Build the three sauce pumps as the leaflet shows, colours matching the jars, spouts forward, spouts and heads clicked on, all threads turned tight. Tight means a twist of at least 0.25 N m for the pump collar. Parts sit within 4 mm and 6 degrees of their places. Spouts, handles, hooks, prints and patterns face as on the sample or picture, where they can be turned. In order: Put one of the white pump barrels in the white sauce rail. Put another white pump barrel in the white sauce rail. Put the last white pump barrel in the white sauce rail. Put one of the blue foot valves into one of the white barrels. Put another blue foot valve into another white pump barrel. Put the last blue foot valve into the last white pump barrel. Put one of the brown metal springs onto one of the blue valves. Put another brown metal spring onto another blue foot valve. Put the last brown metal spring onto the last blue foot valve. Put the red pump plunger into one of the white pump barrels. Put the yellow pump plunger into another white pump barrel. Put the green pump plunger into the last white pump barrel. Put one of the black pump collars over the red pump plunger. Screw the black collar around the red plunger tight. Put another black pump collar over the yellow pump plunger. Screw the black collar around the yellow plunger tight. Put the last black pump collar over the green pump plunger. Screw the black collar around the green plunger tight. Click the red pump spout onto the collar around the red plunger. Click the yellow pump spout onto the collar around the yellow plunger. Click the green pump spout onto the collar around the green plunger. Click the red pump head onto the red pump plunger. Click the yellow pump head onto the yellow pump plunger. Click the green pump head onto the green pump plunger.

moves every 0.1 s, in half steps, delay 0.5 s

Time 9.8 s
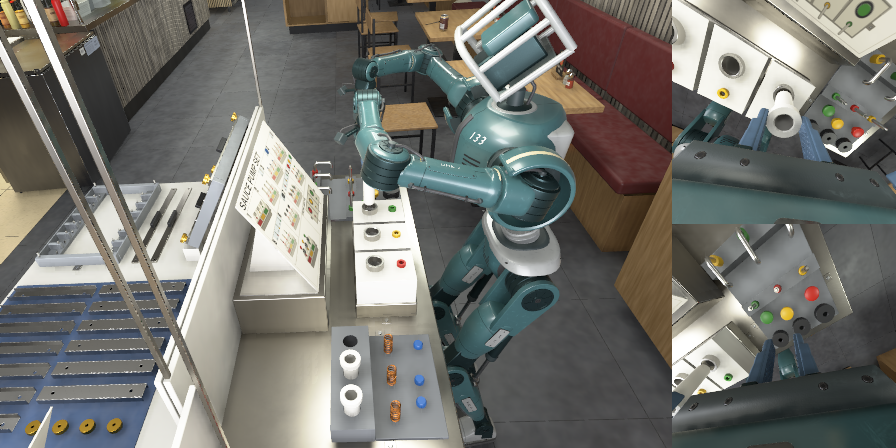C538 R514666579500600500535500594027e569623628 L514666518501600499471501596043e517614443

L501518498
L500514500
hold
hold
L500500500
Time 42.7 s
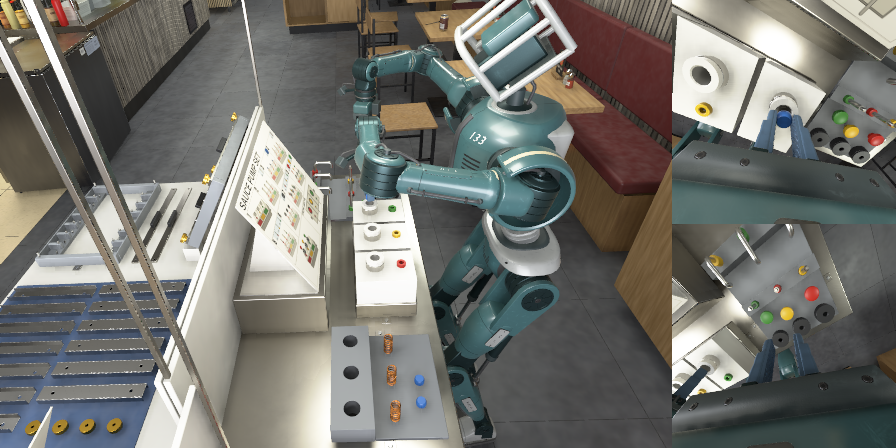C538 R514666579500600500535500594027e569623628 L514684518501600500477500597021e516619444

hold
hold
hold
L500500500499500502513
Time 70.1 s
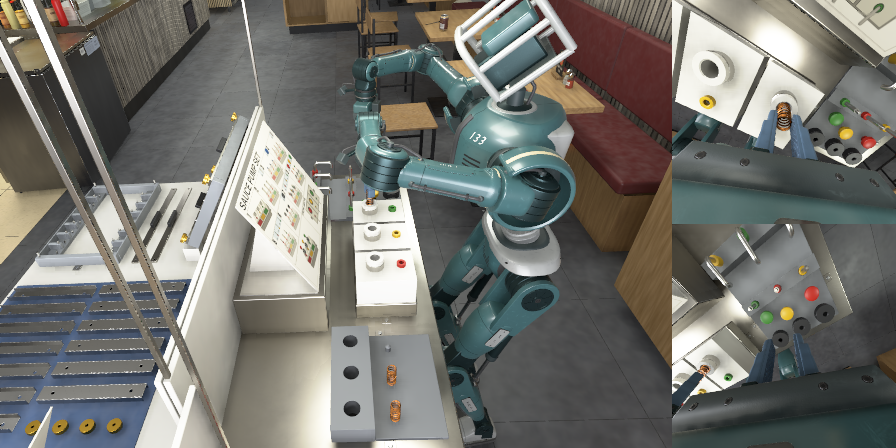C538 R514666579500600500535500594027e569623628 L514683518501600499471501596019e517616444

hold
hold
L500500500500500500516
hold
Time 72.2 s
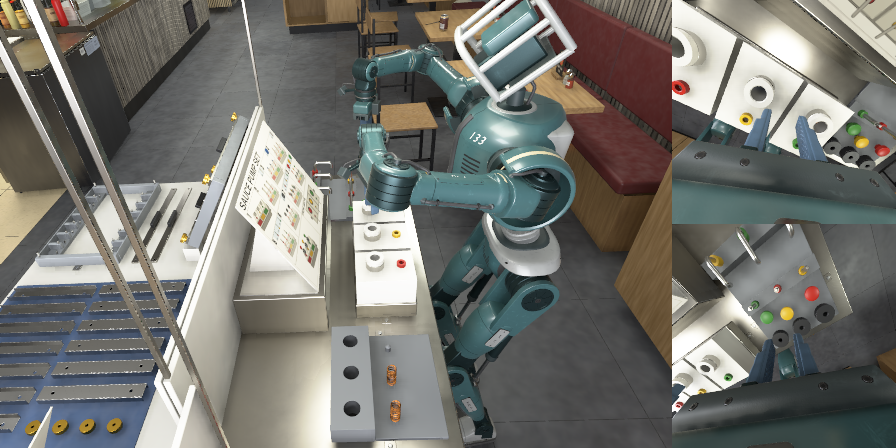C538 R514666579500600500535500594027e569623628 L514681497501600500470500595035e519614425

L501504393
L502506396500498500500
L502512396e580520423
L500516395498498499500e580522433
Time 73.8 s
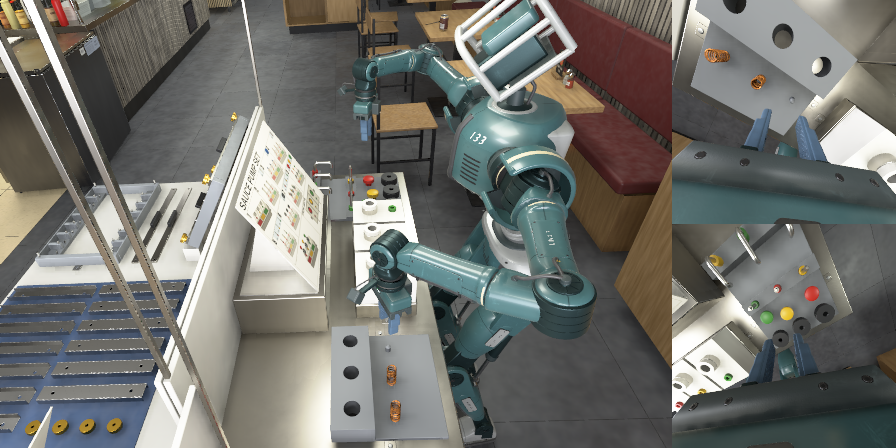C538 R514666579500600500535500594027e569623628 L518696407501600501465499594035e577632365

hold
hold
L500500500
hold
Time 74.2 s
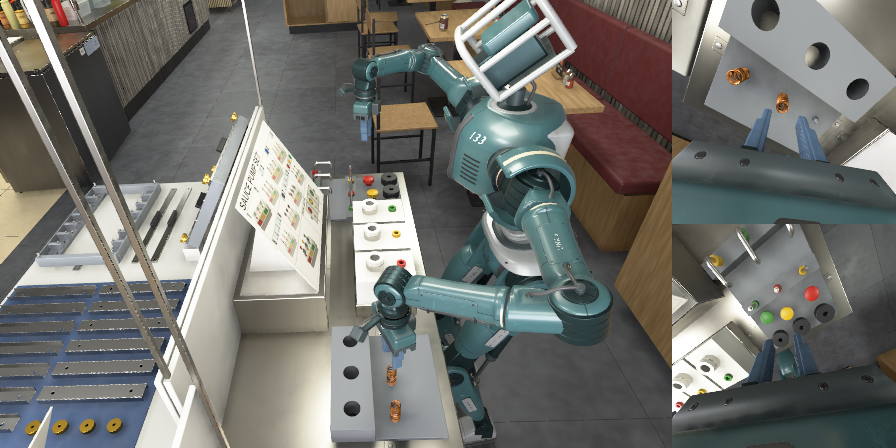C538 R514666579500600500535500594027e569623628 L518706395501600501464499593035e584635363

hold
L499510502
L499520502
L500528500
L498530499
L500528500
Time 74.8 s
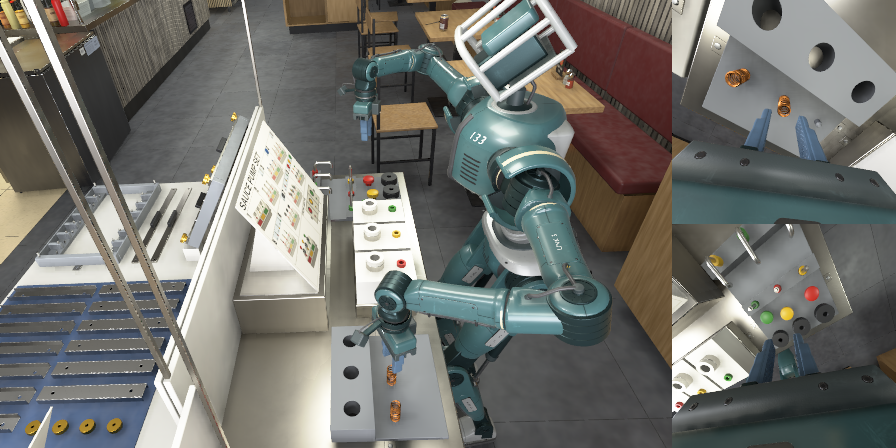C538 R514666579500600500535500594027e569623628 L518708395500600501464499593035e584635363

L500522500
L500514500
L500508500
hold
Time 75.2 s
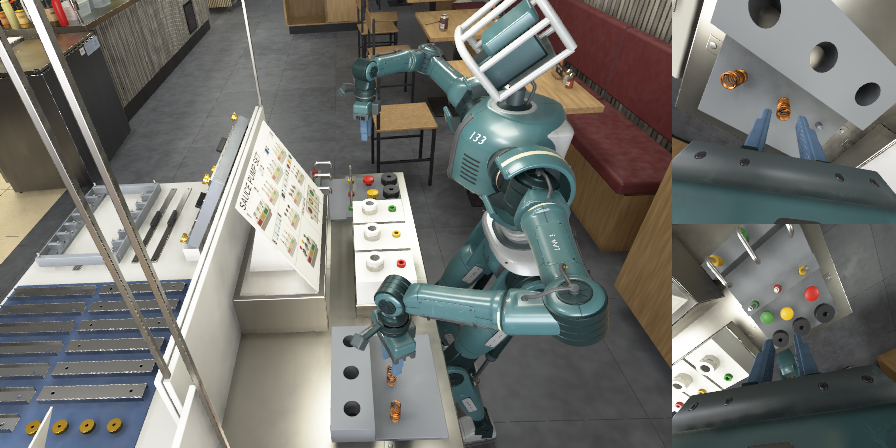C538 R514666579500600500535500594027e569623628 L518712395500600501464499593035e582635364

hold
L500500500500500500465
hold
hold
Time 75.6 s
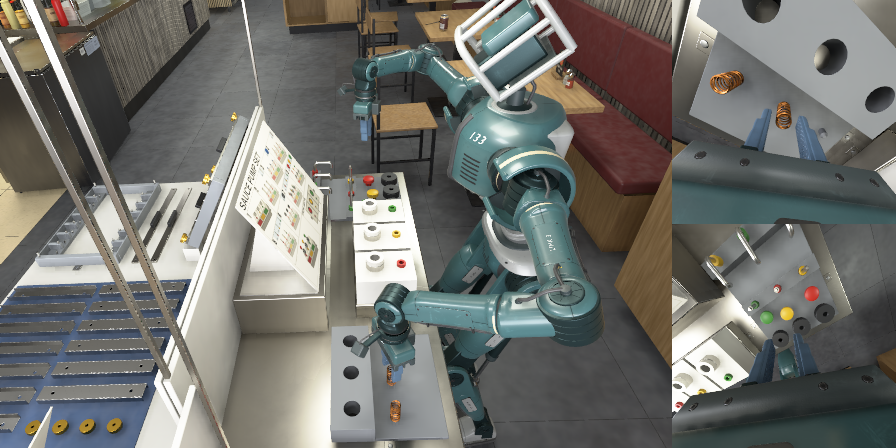C538 R514666579500600500535500594027e569623628 L518716395500600501464499593035e581636364

hold
L500496500
L500484500
L499468502
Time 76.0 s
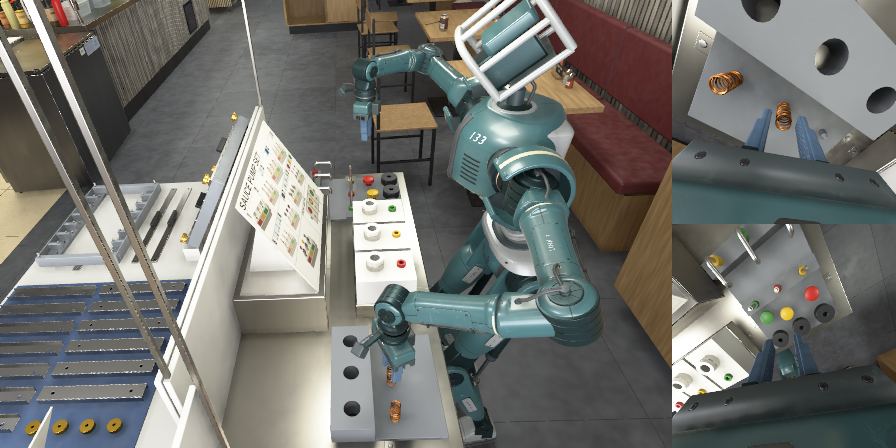C538 R514666579500600500535500594027e569623628 L518717395500600501464499593026e581636364

L499448509
L498432521
L498430547
L497438570
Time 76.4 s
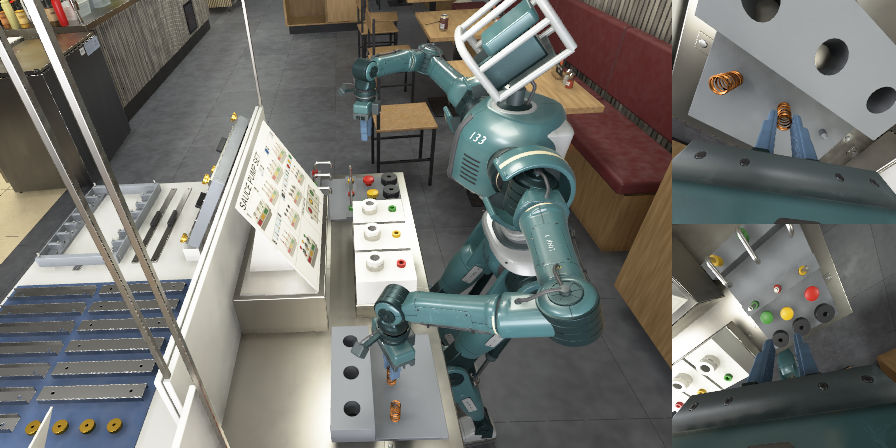C538 R514666579500600500535500594027e569623628 L518716395500600501464499593019e581636364

Re500502500 L497442584e450478510
L496442589e442472515
L496442589e436468520
L499446588
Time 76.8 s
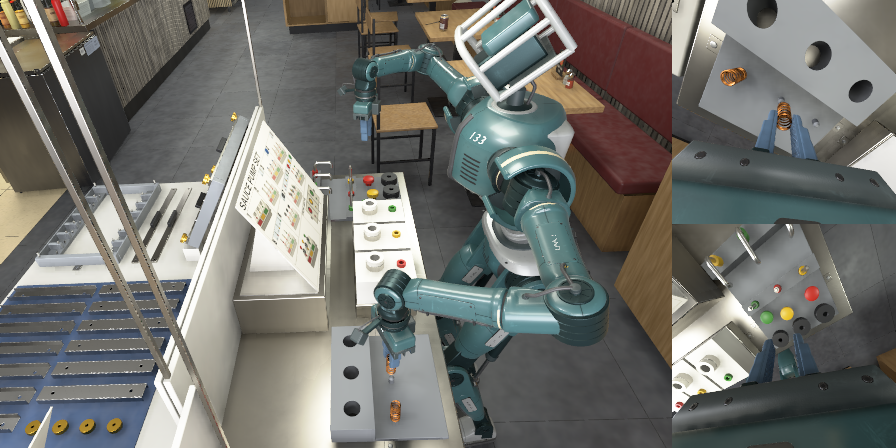C538 R514666579500600500535500594027e569623628 L518706397500600501464499593019e583635364

L497448592
L496452593
L496456596
L498462597e426458554
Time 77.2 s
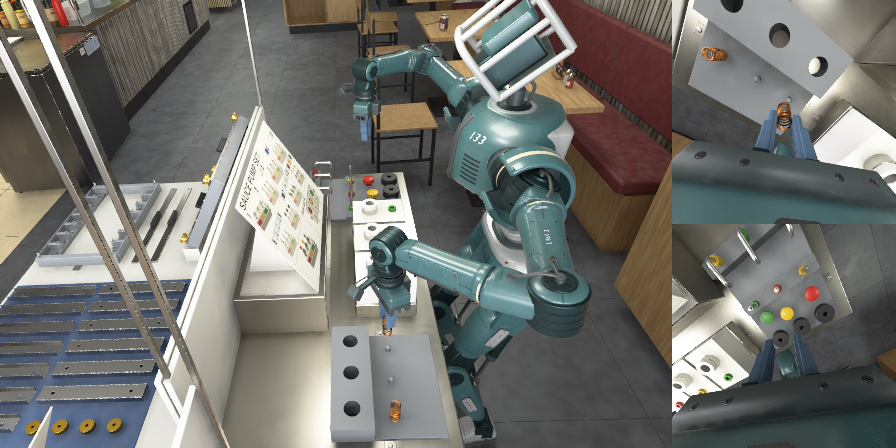C538 R514666579500600500535500594027e569623628 L517692414500600500464500593019e574631365

L499470600e426458564
L498476602e429462571
L496484603
L495488605
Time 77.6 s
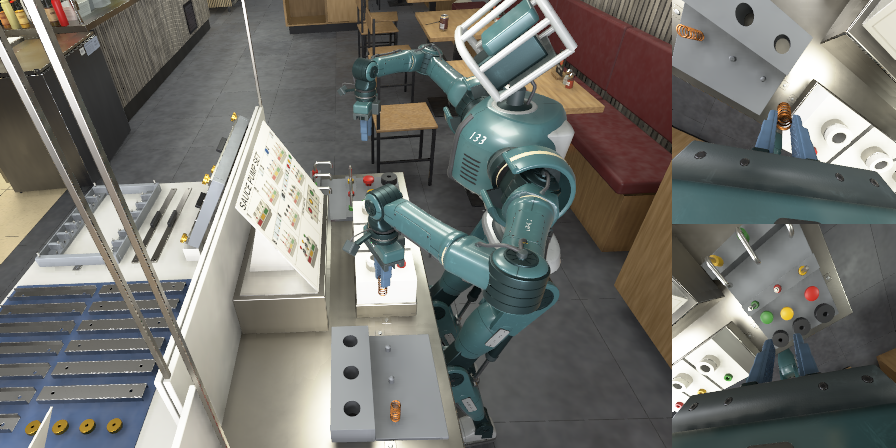C538 R514666579500600500535500594027e569623628 L516681433501600500464500593019e558623372

L498496604
L498498602e449484588
L498506590e460486582
L499512571
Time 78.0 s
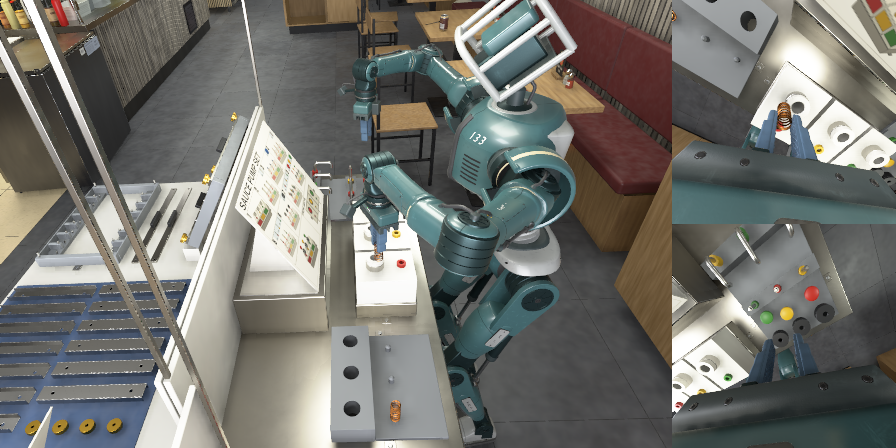C538 R514666579500600500535500594027e569623628 L515674455501600499464501593019e542615385

L498516542
L498516521
hold
L500504500
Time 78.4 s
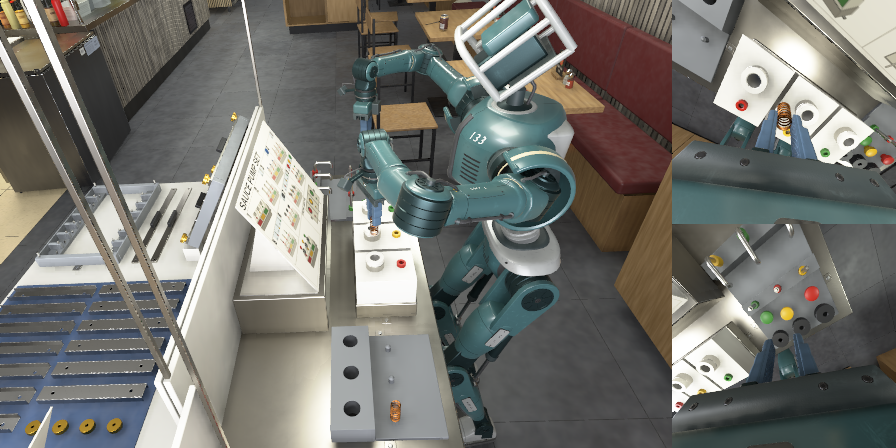C538 R514666579500600500535500594027e569623628 L514673480501600499464501593019e526610409

hold
L500502500
hold
L500500500
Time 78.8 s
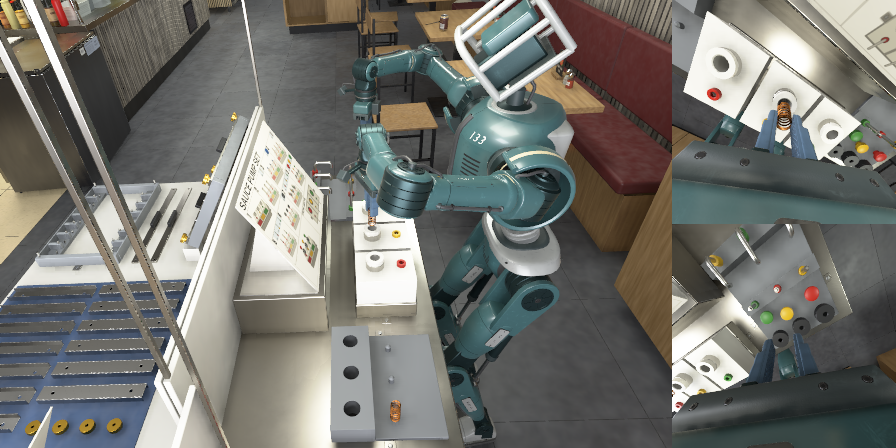C538 R514666579500600500535500594027e569623628 L514676488501600500464501593019e523610414

hold
hold
L500508500
L500518500
L502524501
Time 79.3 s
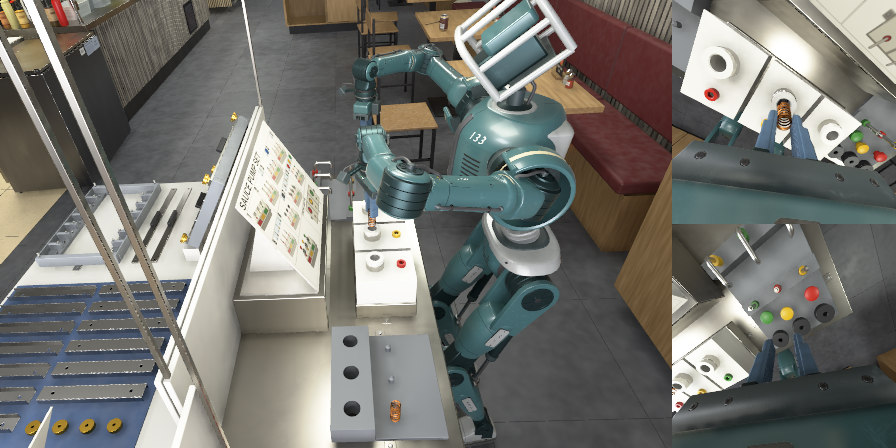C538 R514666579500600500535500594027e569623628 L514676488501600500464501593019e523611414

L502524501
L500532500
L500540500
L500536500
L500524500
hold
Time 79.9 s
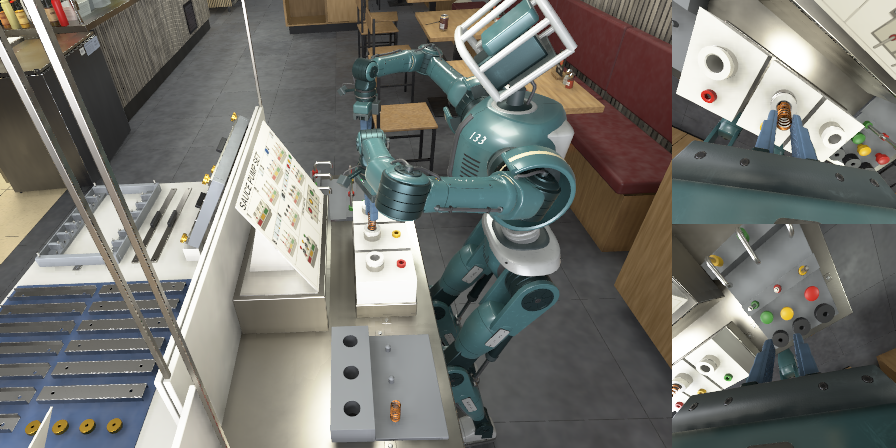C538 R514666579500600500535500594027e569623628 L514679488501600500464501593019e522612415

L500504500
L500500500
hold
L500500500500500500516
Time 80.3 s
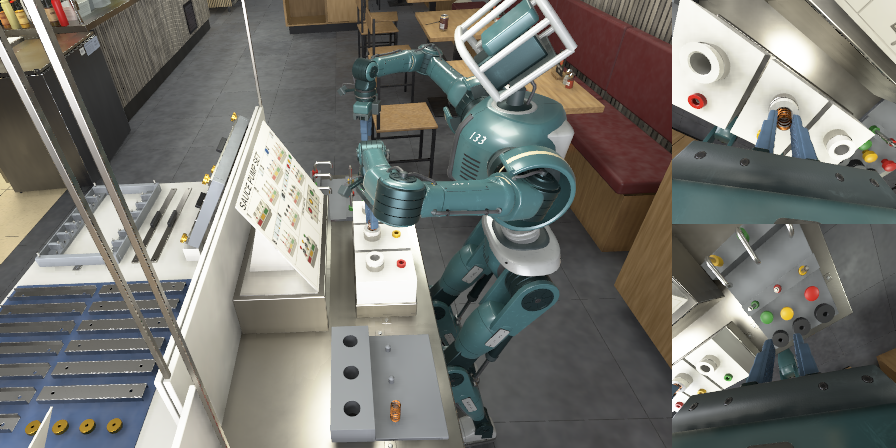C538 R514666579500600500535500594027e569623628 L514687488501600500464501593019e521617415

L500500500
hold
hold
L500496500
L500484500
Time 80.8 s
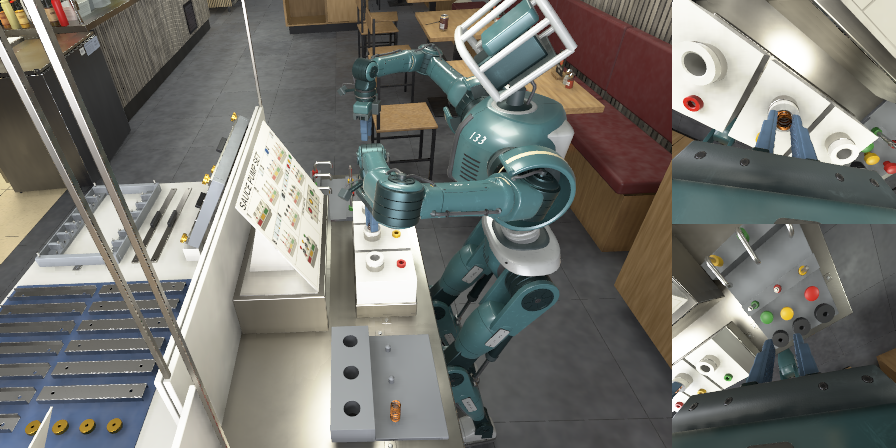C538 R514666579500600500535500594027e569623628 L514688488501600500464501593020e521617415

L499470494
L500464474
L502466451
L500482423501498498500e537492426
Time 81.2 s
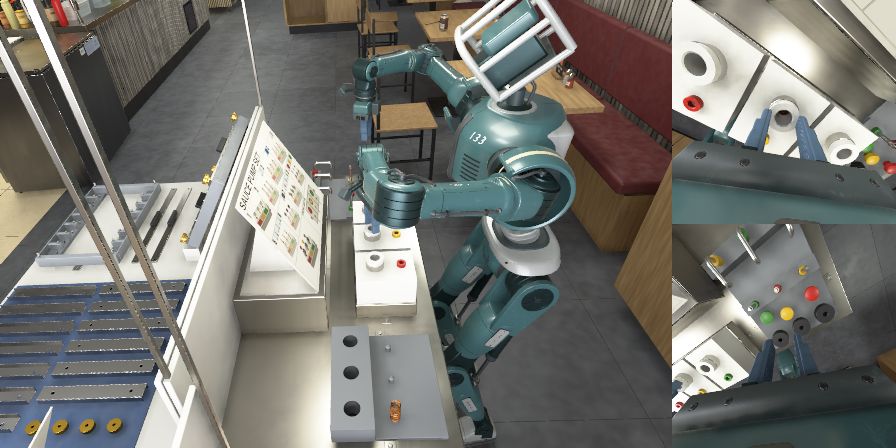C538 R514666579500600500535500594027e569623628 L514688488501600500464501593035e521617415

L500498402e549502408
L501506393500498500500e557512406
L501508390e564516410
L501508393
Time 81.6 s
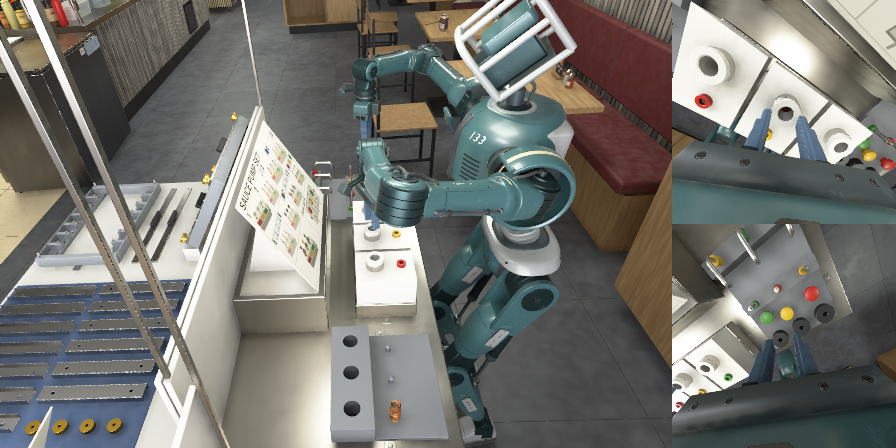C538 R514666579500600500535500594027e569623628 L514683486501600500464501593035e522615413

L501510393498498499500
L501512393
L501514393
L501518393497498501500
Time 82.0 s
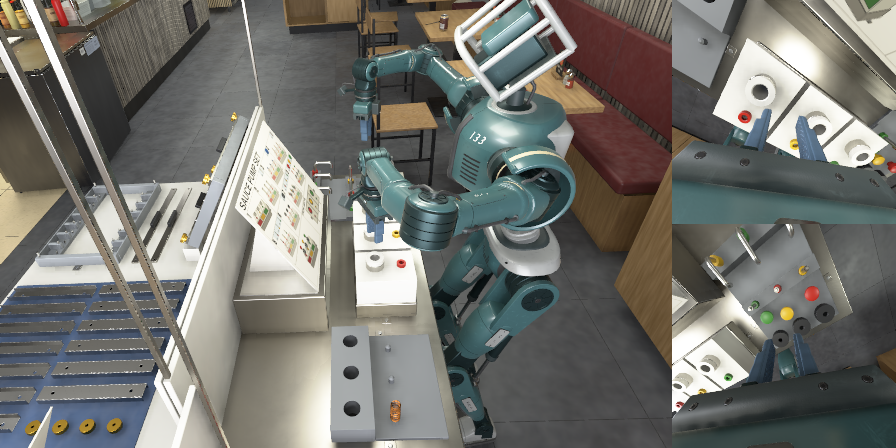C538 R514666579500600500535500594027e569623628 L514682463501600501463500593035e537616389

L500522395
L502522396500498500500
L502524396500496500500
L502526396
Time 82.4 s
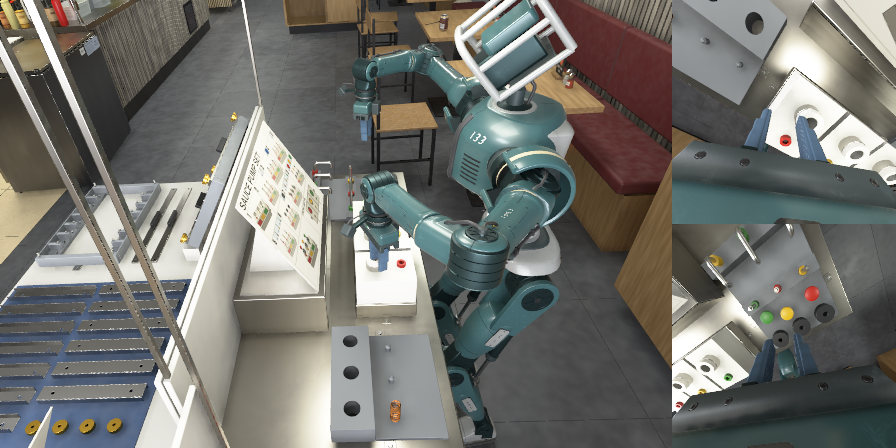C538 R514666579500600500535500594027e569623628 L515683443501600501462500593035e550621377

L500528395
L502528396
L501528397498498499500
L500530399
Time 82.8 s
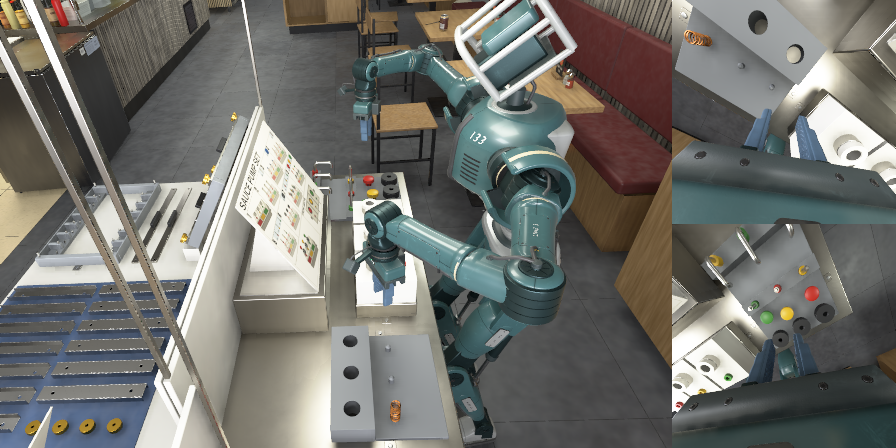C538 R514666579500600500535500594027e569623628 L516688418501600501461499592035e573630366

L502532403500498500500
L503540420
L500546445499498502500
L500540471
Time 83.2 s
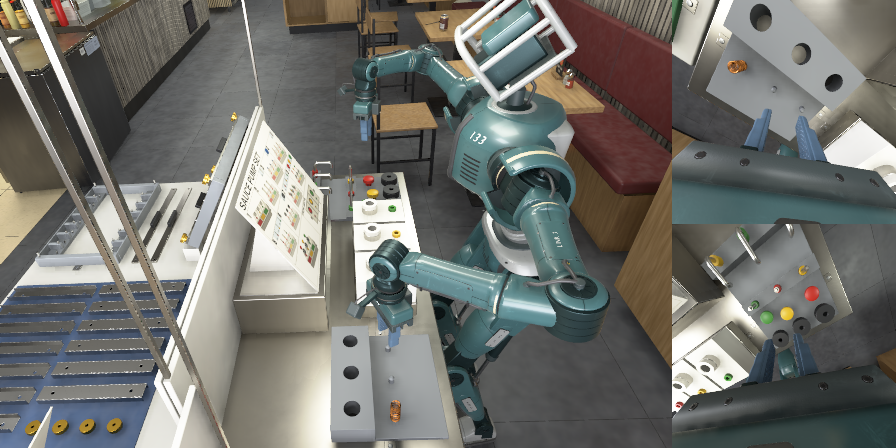C538 R514666579500600500535500594027e569623628 L516694398501600501460499592035e583633364

L501528488
L498514499
hold
hold
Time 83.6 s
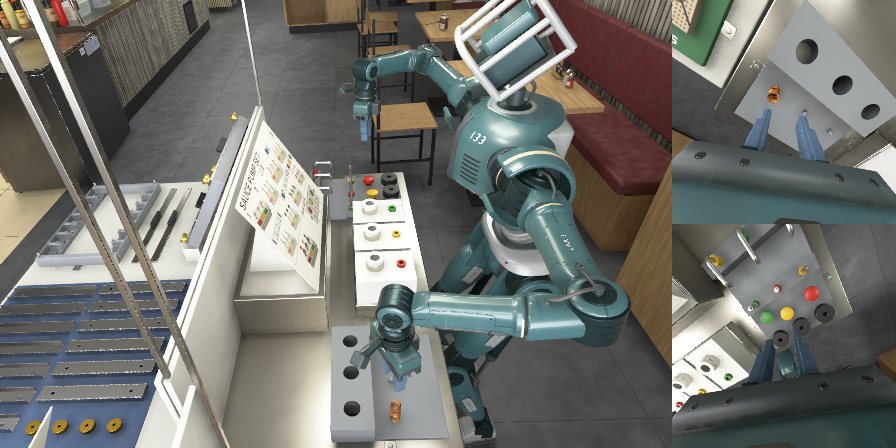C538 R514666579500600500535500594027e569623628 L517701377501600502458498591035e590635363

hold
hold
L502510501
L502520501
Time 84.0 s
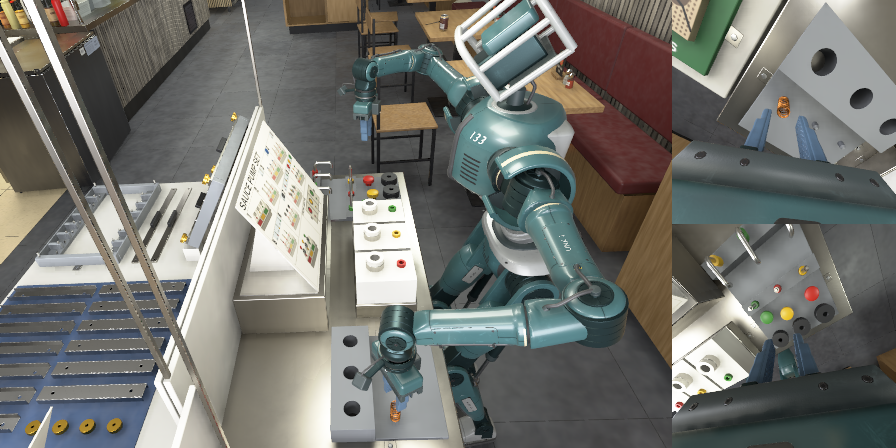C538 R514666579500600500535500594027e569623628 L517708374500600501458499591035e589636363

L502528501
L502530501
L503526499
L503522499
L500514500
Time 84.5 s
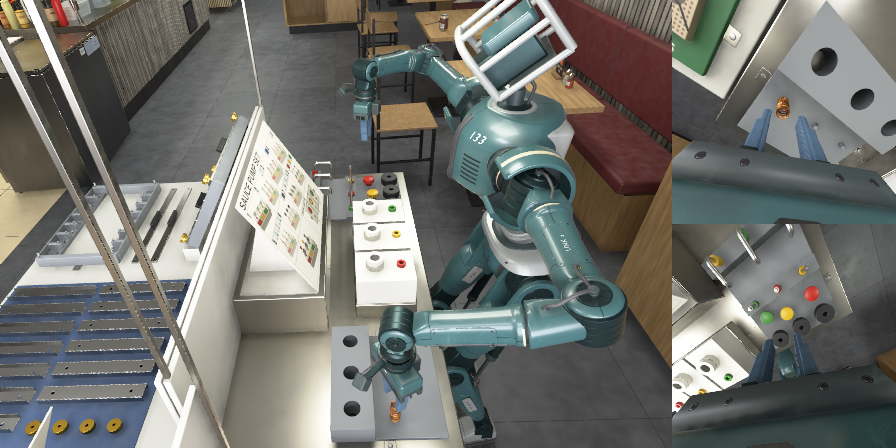C538 R514666579500600500535500594027e569623628 L517709374500600501458499591035e589636363

L499510502
hold
hold
L500498500500500500465
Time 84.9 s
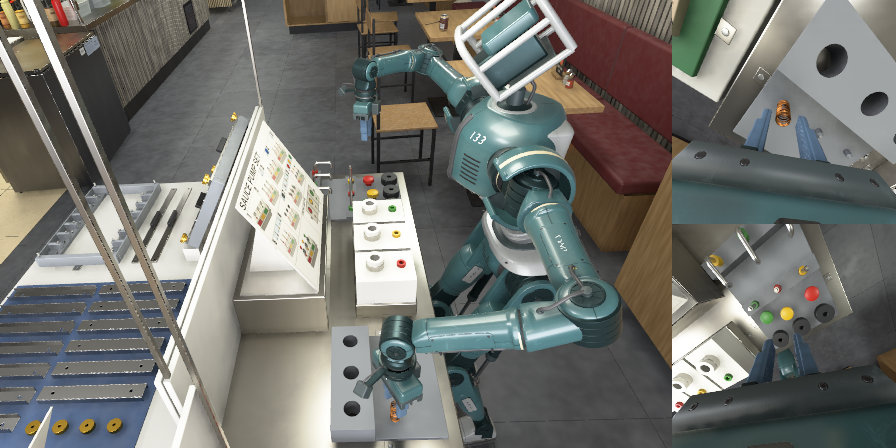C538 R514666579500600500535500594027e569623628 L518715374500600501458499591035e588636363

hold
hold
hold
hold
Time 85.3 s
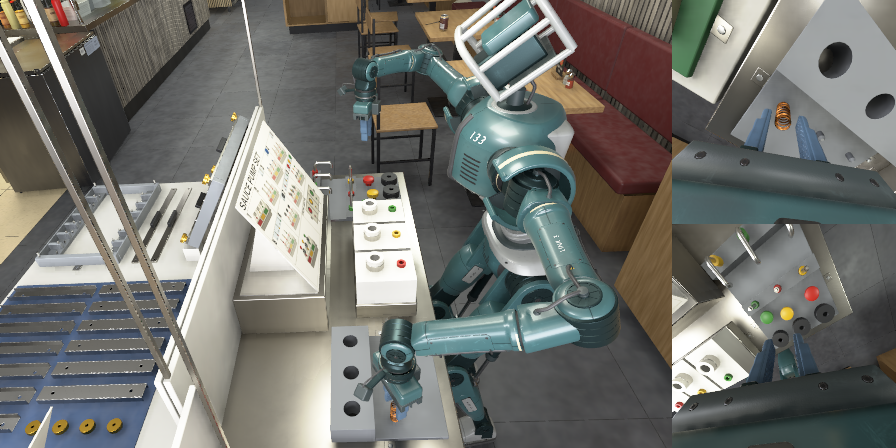C538 R514666579500600500535500594027e569623628 L517717374500600501458499591035e587636363

hold
L500498500
L500484500
L499464502
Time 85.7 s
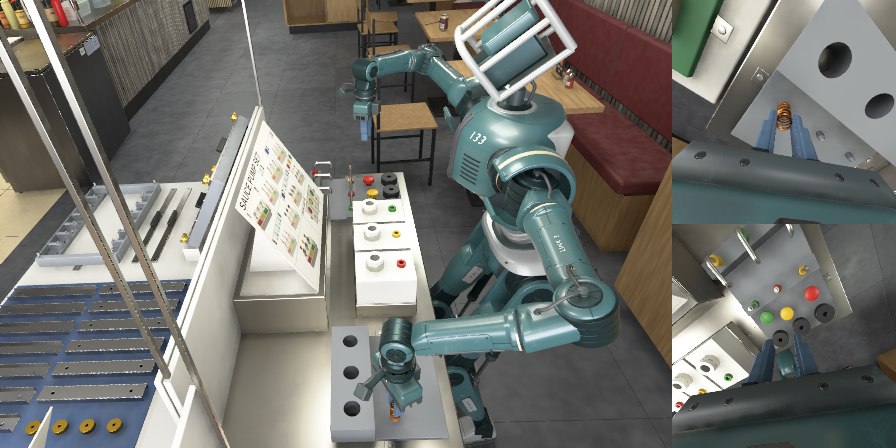C538 R514666579500600500535500594027e569623628 L517717374500600501458499591020e587636363

L498442513
L499430531
L498434561
L496446589
L495452602
L496456603500502500500
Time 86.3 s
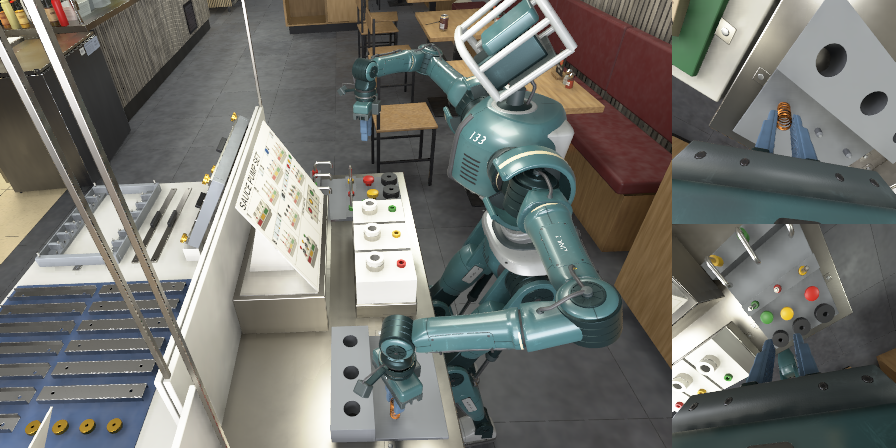C538 R514666579500600500535500594027e569623628 L517711374500600501458499591019e589636363

L496456603
Re500502500 L496454603e439478512
L495452605
L496454603501502498500
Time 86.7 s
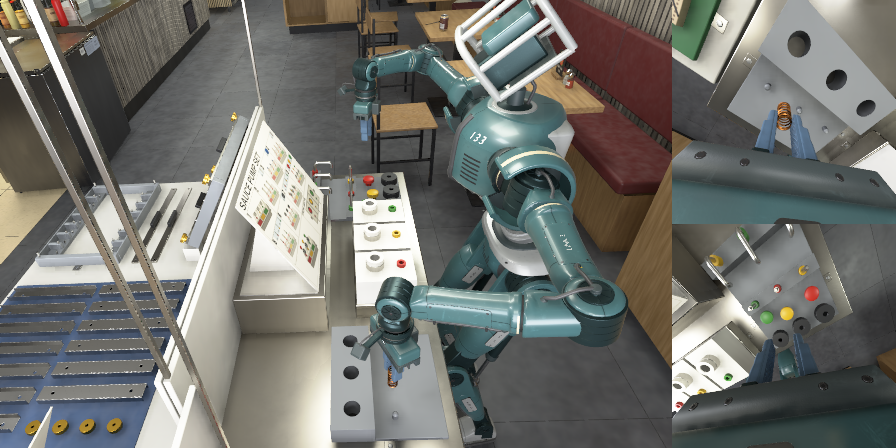C538 R514666579500600500535500594027e569623628 L517699386500600501458499591019e588635363

L498456602
L495454602
L496454603502502501500
L496454603e421460553
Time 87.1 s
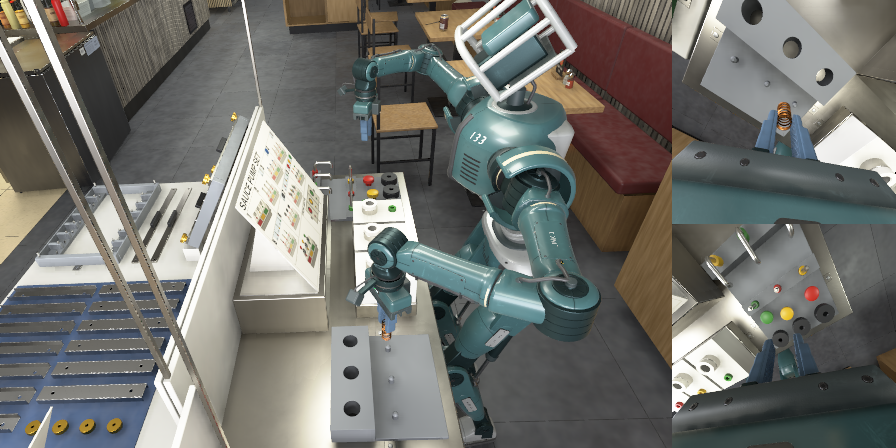C538 R514666579500600500535500594027e569623628 L516689409500600500459500591019e576632365

L497458599e428456558
L497466592e436462561
L499496571501502498500
L500522548
